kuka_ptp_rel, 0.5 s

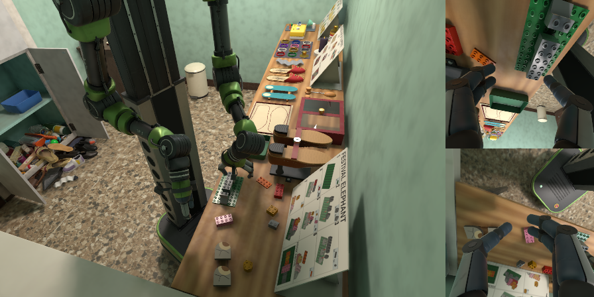R joints -6 -30 118 -32 -62 -126, 323 -249 143, 0 0 -100, -77 64 0, 24, tips 0 -21 145, 12 20 146, -12 20 147. L joints -35 2 82 31 -110 80, 313 17 93, -12 27 -95, -83 -56 -6, 81, tips 0 50 146, 12 -48 147, -12 -48 147. Torso joints 816. Base. Camera 803 -517 869, -54 52 -66, 74 67 -8

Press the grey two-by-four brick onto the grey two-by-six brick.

R: PTP_REL {A1 0.12, A2 0.03, A3 -0.03, A4 0.07, A5 0.06, A6 -0.12}
R: GRIP(24.7)
L: PTP_REL {A1 17.25, A2 -10.59, A3 25.34, A4 2.19, A5 2.62, A6 18.71}
L: GRIP(89.2)
